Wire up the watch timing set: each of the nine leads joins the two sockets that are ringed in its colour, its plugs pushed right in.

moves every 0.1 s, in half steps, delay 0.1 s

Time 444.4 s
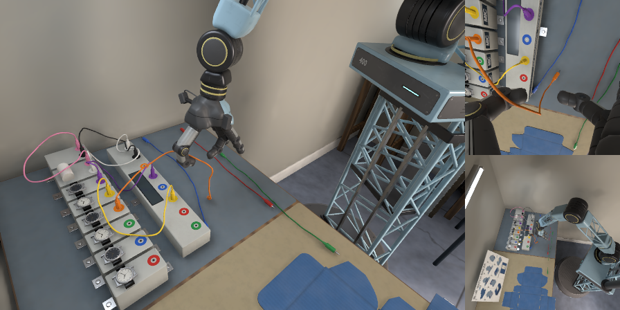C538 R492612390488599487568517572047t500464658i530624657m500534660r470625657e554441407

R500502500t500498503m500503503
R502506494496498504500t500494508m500506508
R506510488490498508500m500506508
R506510490488500510500
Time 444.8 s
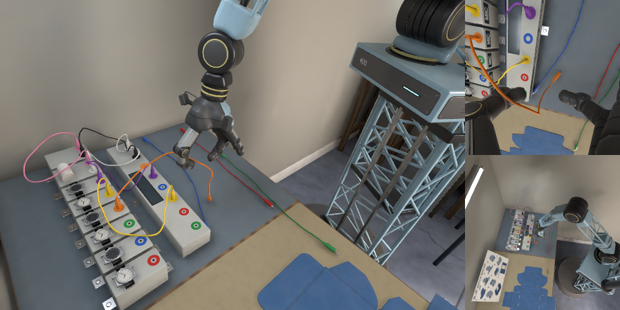C538 R492613389487598486567520572055t500460663i530624657m500539666r470625657e553442408

R506508492490502510500t500499502
R506506490490500510500
R508508490490500508500
R506506494490500508500
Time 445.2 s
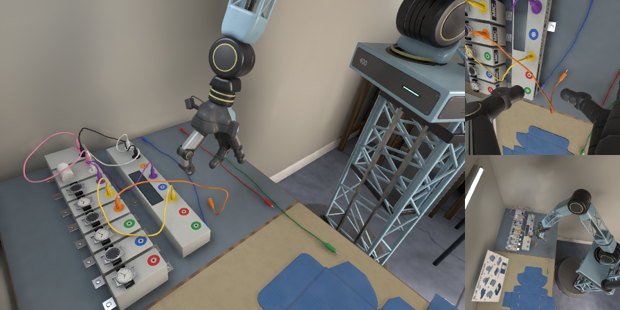C538 R494615387480596479565529570060t500458667i530624657m500541669r470625657e546442424

R506506490490500510500t500499500
R506502488488500512500t500499500
R506502488486500512500
R506502490486498510500e469542601
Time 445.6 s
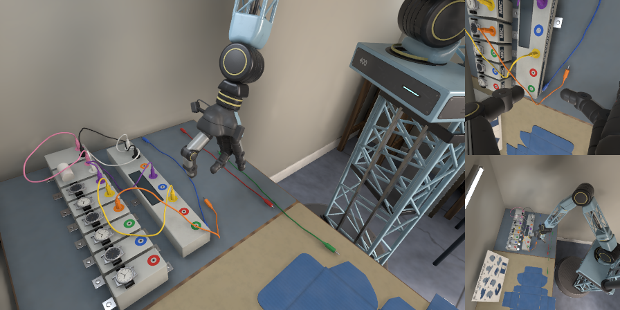C538 R495616385473592472563539567060t500457667i530624657m500541669r470625657e539447444

R508502482486498512500
R515500474484500514500
R515498474486500514500
R511498480490500508500
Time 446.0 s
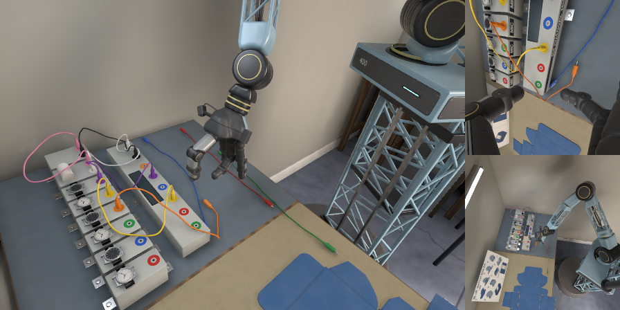C538 R497616380465586463559550563060t500457667i530624657m500541669r470625657e533456463

R506498484496500502500
R504500492
hold
hold
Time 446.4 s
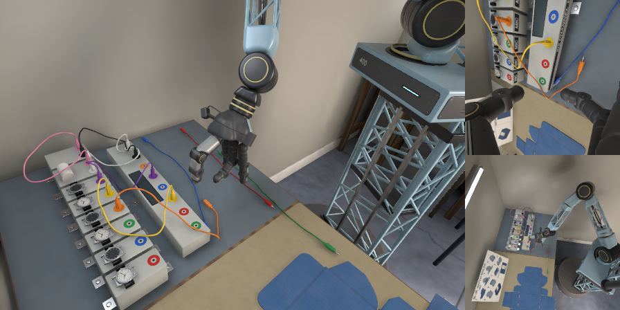C538 R498615378464585461558553562060t500457667i530624657m500541669r470625657e531460468

hold
R504512516t500504495m500497495
R507526536502498500500t500507491m500493491
R507544544508492494500t500510492m500491492
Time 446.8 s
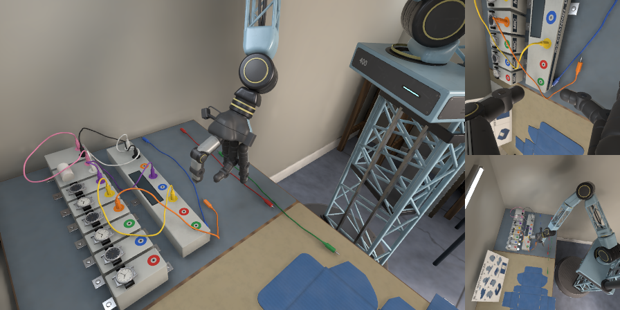C538 R498617380464585461558553562056t500459665i530624657m500538666r470625657e531461469

R505554540516486488500t500509495m500490496
R501544522520486487500m500490499
R500526508518488488500t500504499m500494499
R498514504516488490500t500503500m500496499
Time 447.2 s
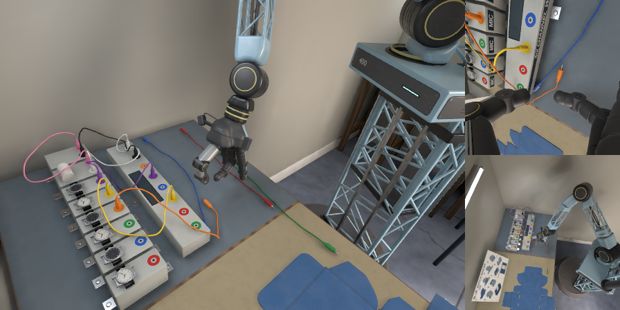C538 R499626387473591468555542572035t500469657i530624657m500527660r470625657e530461463

R498512502516488490500t500503501m500498500
R498512500516488490500t500504501m500499500
R500514500516488490500t500505500i500498502m500497499r500498502
R498514502516490490500t500501500i500501500m500499500r500499500
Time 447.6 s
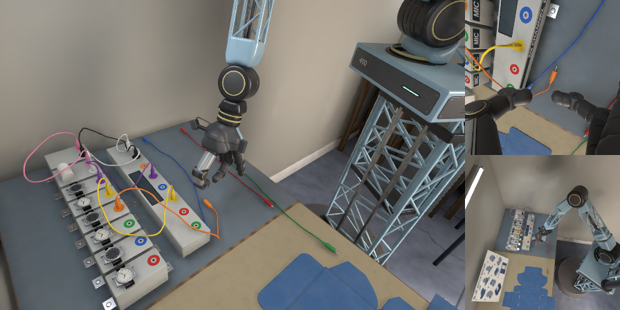C538 R499629387482595475551530581029t500472658i530624657m500524660r470625657e533456442

R498514500516490490500i500499500m500498500r500499500
R498512498514490490500t500500501i500501499m500501500r500501499
R498514500514490490500m500501500
R498520502516490492500i500503497
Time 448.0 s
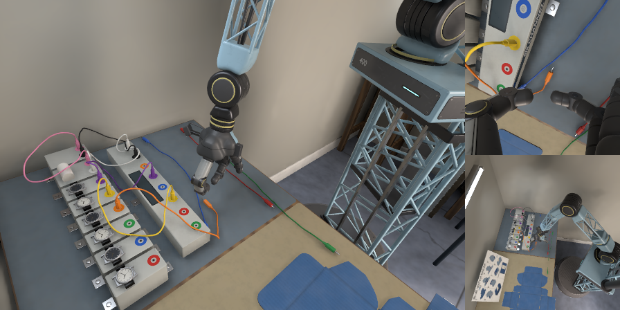C538 R499632388491598484546519587027t500473658i530622660m500523660r470624657e538455419

R498542500516488492500i500504497
R500558500514490492500
R500556502t500500499i500503497
R500538502i500501499
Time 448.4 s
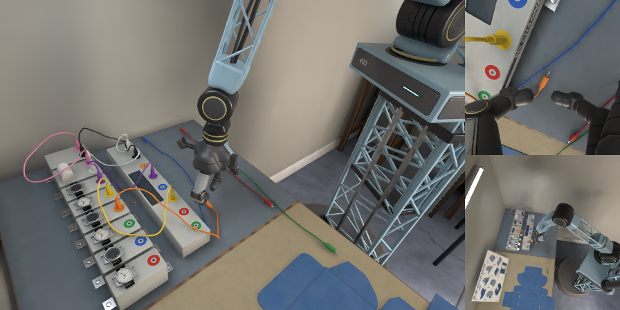C538 R499642388497600493540508591027t500474658i530624657m500524660r470625657e540462401

hold
R502504500
hold
hold
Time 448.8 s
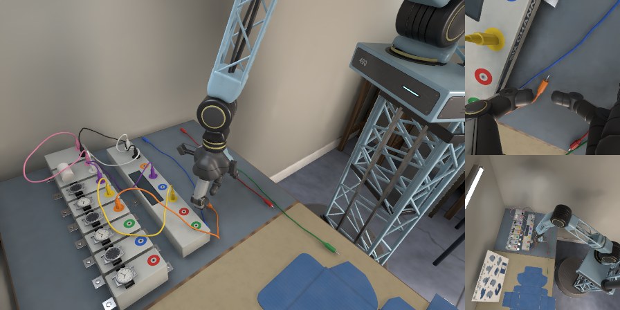C538 R499645388497600493540507591027t500474658i530625657m500524660r470625657e538466400

R498502502
R498506502
R498510502
R498510502
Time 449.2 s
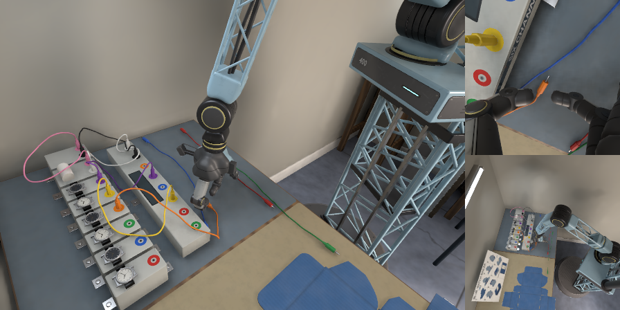C538 R499646388497600493541507591027t500474658i530625657m500524660r470625657e538467400

R500510502
R500512500
R500512500
R500512500
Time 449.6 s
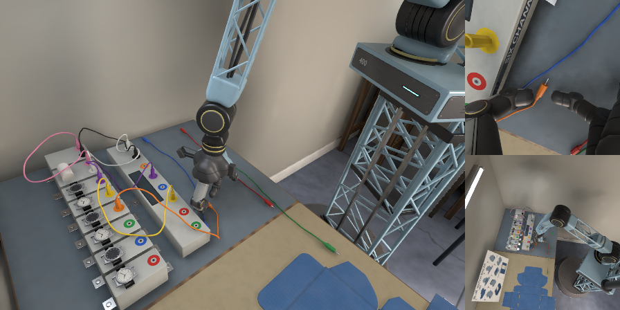C538 R498648388497600493541507591027t500474658i530625657m500524660r470625657e537469400

R500510500
R500510500
R500508500
R500506500
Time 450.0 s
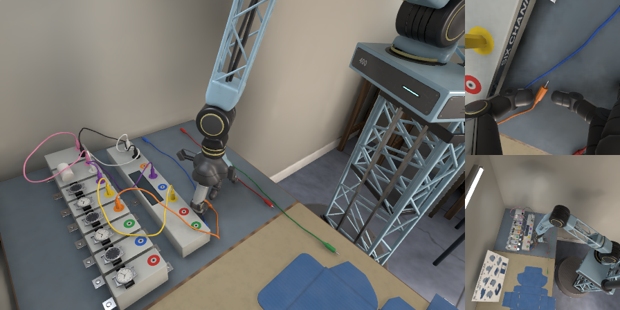C538 R498650388497600493541507591027t500474658i530625656m500524660r470625657e536471400

R500500500
hold
Ri500499501
hold
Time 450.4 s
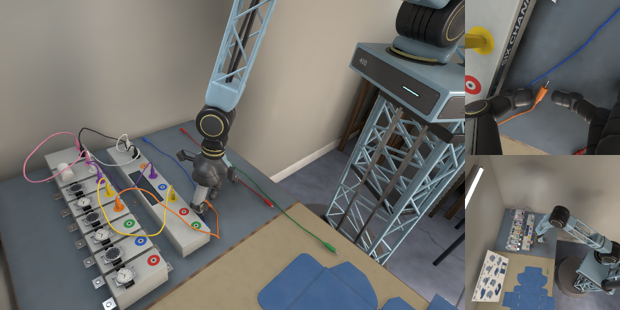C538 R498650388497600494541507591027t500474658i530625656m500524660r470625656e536471399

hold
Rr500499501
R500500500t500501500m500499500
Rt500505500m500496500
hold
R500502500m500496500
Rt500503500m500496500
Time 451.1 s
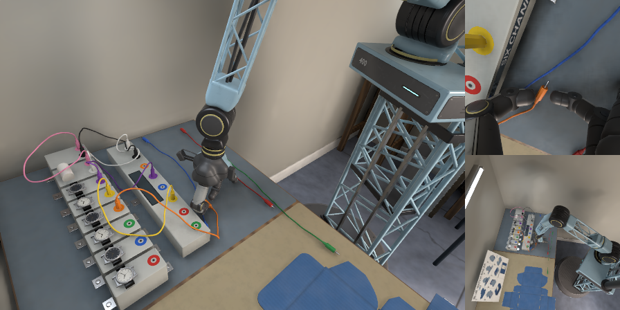C538 R498650388497600494541507591021t500477658i530625657m500521660r470625657e536471399

Rt500503500m500496500
Rt500503500m500496500
Rt500503500m500496500
Rt500504500m500496500
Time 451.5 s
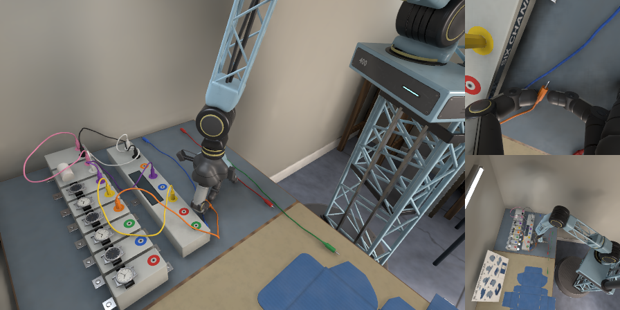C538 R498650388497600494541507591014t500480658i530625656m500517660r470625656e536471399

Rt500504500m500496500
Rt500504500m500496501
Rt500504500m500495501
Rt500500499m500499500
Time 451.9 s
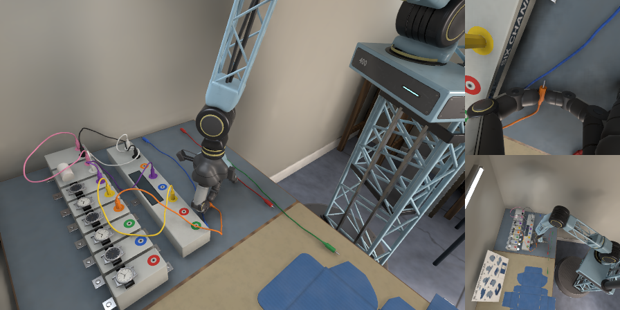C538 R498650388497600494541507591006t500484658i530625656m500513660r470625656e536471399

Rt500501498i500497502m500497497r500497502
Rt500503497i500493506m500494495r500494506
Rt500505497i500493506m500492495r500493506
Ri500493506m500493496r500493506
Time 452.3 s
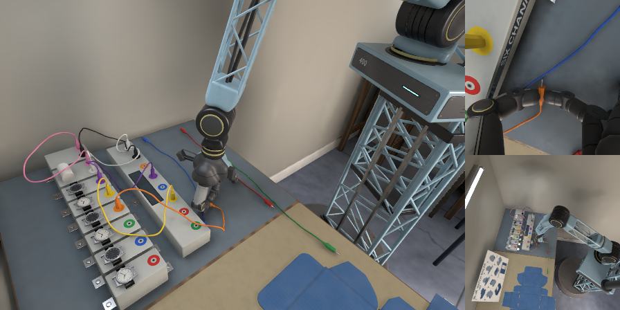C538 R498650389497600494541507591005t500484658i530624657m500512660r470624657e536471399

Ri500492506m500492496r500492506
Ri500492506r500492506
R500504498i500492506r500492506
Rt500506497i500492506r500492506
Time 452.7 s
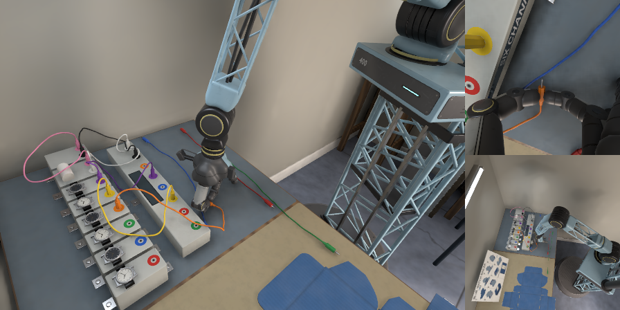C538 R498650389498600495541506591004t500484658i530621660m500512660r470621660e537471398

R500506496
hold
R498506496496498502500
hold
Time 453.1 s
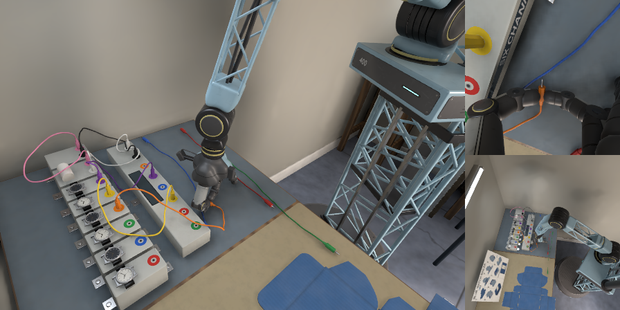C538 R498650389498600495541505591004t500484658i530620661m500512660r470620661e537471397

hold
hold
R502484502496502502500t500510494i500492506m500484490r500492506
R508462506496506504500t500517490m500474482
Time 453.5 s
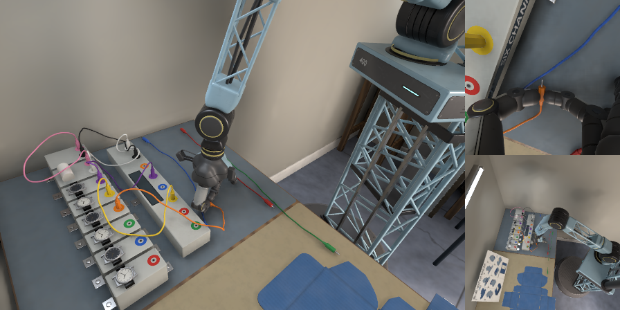C538 R498650389498600496540505591004t500484658i530619661m500512660r470619661e538472396

R523448523502520504500t500520486i500492505m500469476r500492505
R537448541508536502500i500492505r500492505
R547462547510542494500t500522485i500492505m500468476r500492505
R547480549508542486500i500492505r500492505
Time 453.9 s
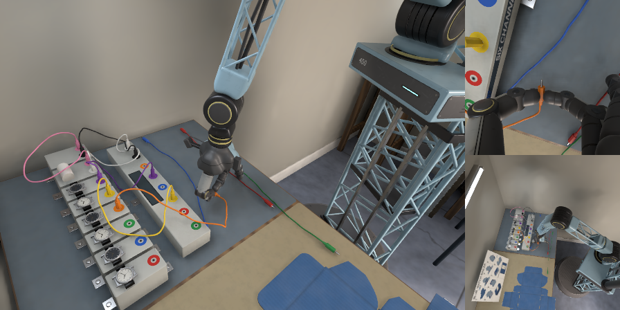C538 R503641393496600498552504585004t500484659i530609668m500511660r470609668e543463395

R539510547500538484500i500492505r500492505
R529536535494532486500t500522484i500491504r500491504
R515544522494518490500
R504536506496506496500
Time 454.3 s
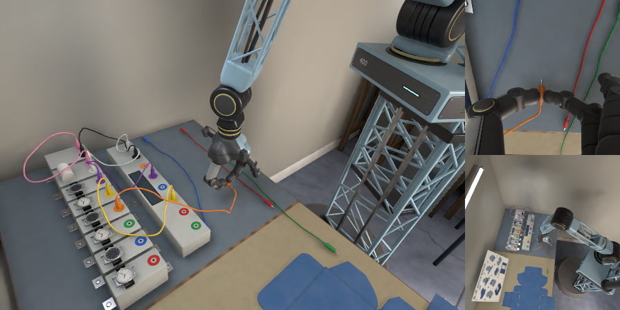C538 R511642402505600499574497567003t500484659i530599674m500511660r470599674e543463395

R502520498i500498501r500498501
hold
hold
hold
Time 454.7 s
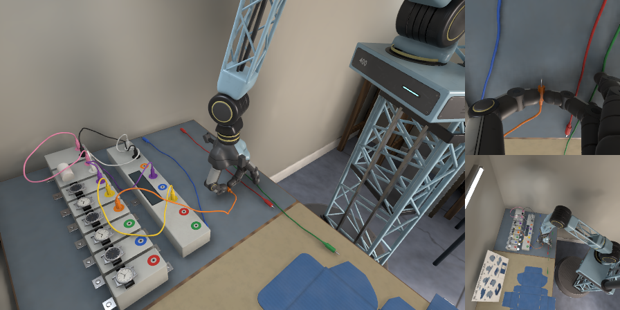C538 R512647403507600498575497566003t500484659i530595676m500511660r470595676e539467398

hold
R500504500502500500500
R500510500504500498500
R500512500506500498500
R500512500
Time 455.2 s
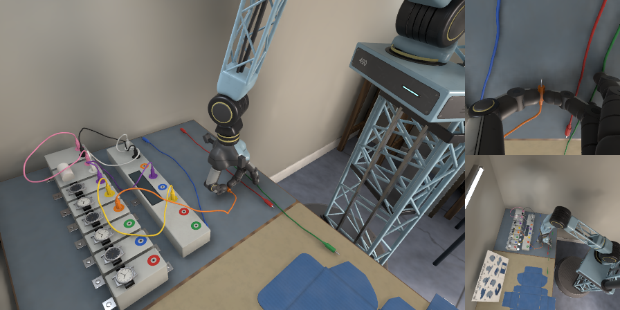C538 R512648403507600499576495565003t500484659i530594676m500511660r470594676e539468396

R500498500498500500500
hold
R500498502498500502500
hold
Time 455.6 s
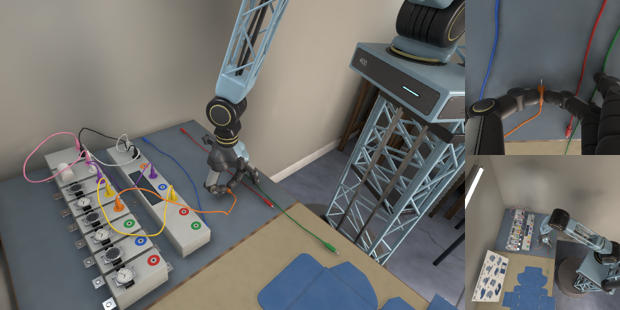C538 R512648403508600500575494565003t500484659i530595676m500511660r470595676e540469394

hold
hold
hold
hold
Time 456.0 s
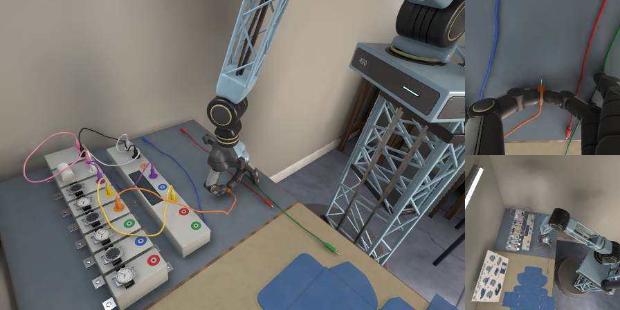C538 R512648403508600500575494565003t500484659i530595676m500511660r470595676e540469394

Rt500522484i500501500m500469476r500501500
Rt500514490i500510495m500480485r500510495
Rt500501496i500517491m500498496r500517491
Rt500493499i500525484m500509500r500525484
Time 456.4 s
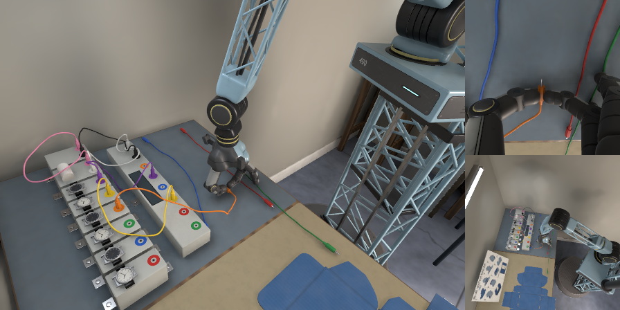C538 R512648403508600500575494565003t500484659i530597675m500511660r470597675e540469394

Rt500492499i500521485m500511500
Rt500491500i500514489m500512501r500514489
Rt500496501m500505501
Rt500499500
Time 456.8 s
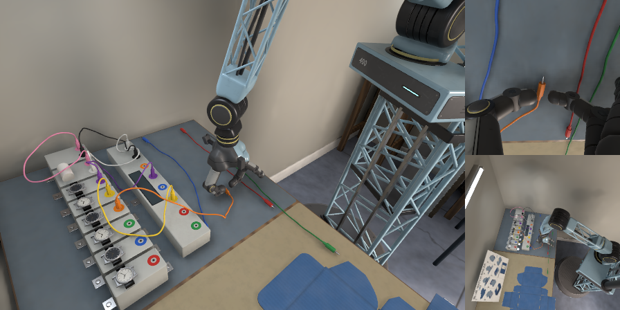C538 R512648403507600500575494565019t500478658i530622659m500520660r470621660e540469394

Rm500499500
Rm500499500
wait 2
R500498500
R500492500
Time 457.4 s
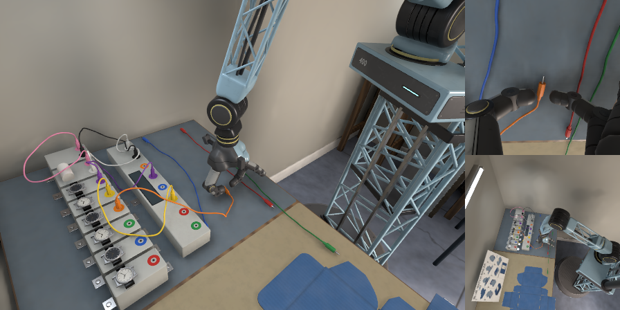C538 R512648403507600500575494565021t500477658i530624657m500521660r470624657e540469394

R500484500
R500476500
R502474500
R500484500
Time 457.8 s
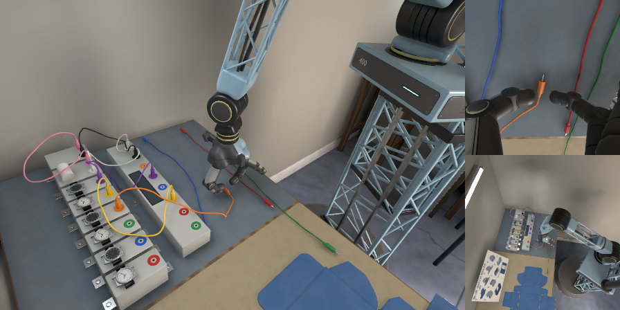C538 R512645403507600500575494565021t500477658i530624657m500521660r470624657e542466394

R500494500
hold
hold
R500478500t500499500m500501500
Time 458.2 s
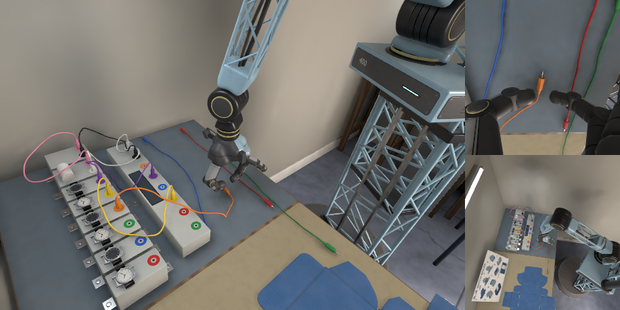C538 R512643403507600500575494565021t500477658i530624657m500521660r470624657e543464394

R500460500502496500500
R498464500504478496500
R500484498508460494500
R498496498510450492500
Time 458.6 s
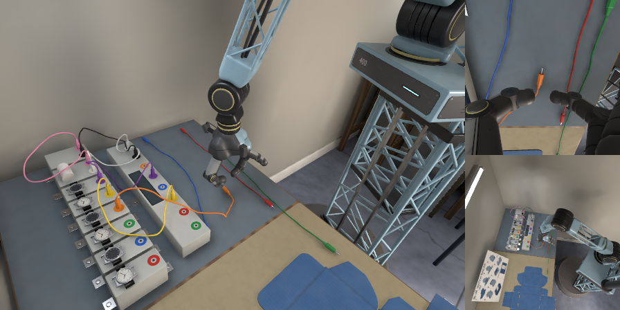C538 R512637403508600502571493570023t500476658i530624657m500522660r470624657e547461391

R498496496512446492500
R500494500512446492500
R500496498510446494500
R500496498510446494500
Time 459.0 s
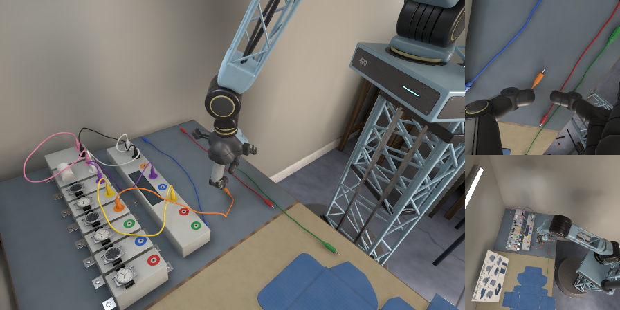C538 R512636403511599513540484590023t500476658i530624657m500522660r470624657e552463382

R500496498510446492500
R500496498512448492500
R500498498510448494500
R500498498510448494500
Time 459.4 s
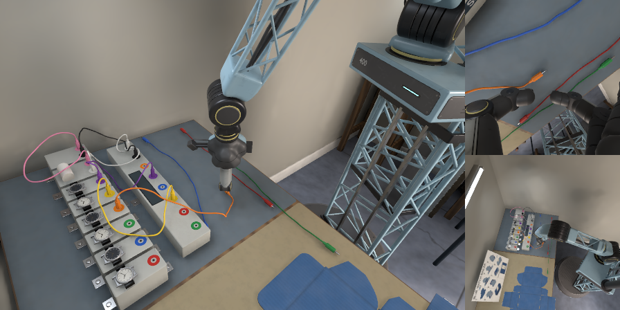C538 R511635403509597524501476597023t500476658i530624657m500522660r470624657e556465376

R500496498510448492500
R500496498510446492500
R500498498510446494500
R502500498510448494500
